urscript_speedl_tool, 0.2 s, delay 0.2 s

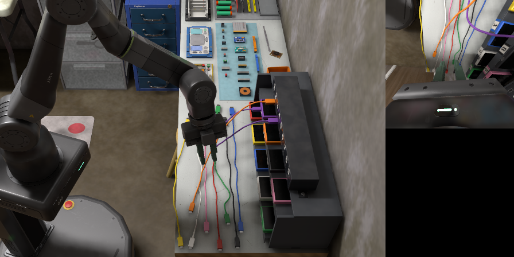R 42 1006 753, 13 97 -23, 96 -6 28, 22. Camera 1158, 0 76 65, 100 0 0

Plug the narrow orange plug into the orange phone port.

speedl(in_tool([-0.054, -0.093, 0.142, 0.15, -0.08, 0.66]), a=5)
rq_move(205)
